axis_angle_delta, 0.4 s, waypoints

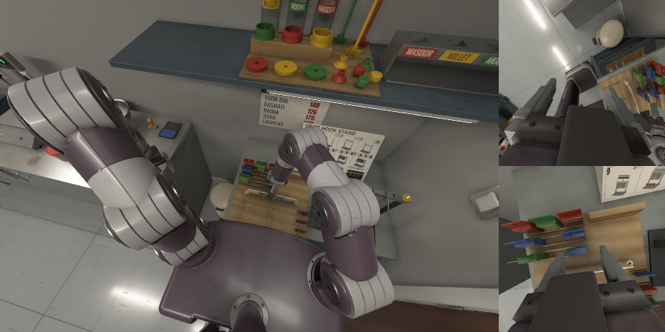R 473 -12 169, 47 1 -88, 0 -100 0, 67. L 254 424 391, 0 1 -100, 76 -65 0, 94. Base. Camera 9 18 984, 52 13 -85, 24 -97 0

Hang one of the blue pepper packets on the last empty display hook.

right position: 0.0 -0.1 0.0; rotation: 0.50 0.33 -0.80 0.1
left position: 0.0 -0.2 0.1; rotation: 0.85 -0.15 -0.51 0.1
base: 0.2 2.6 0.0
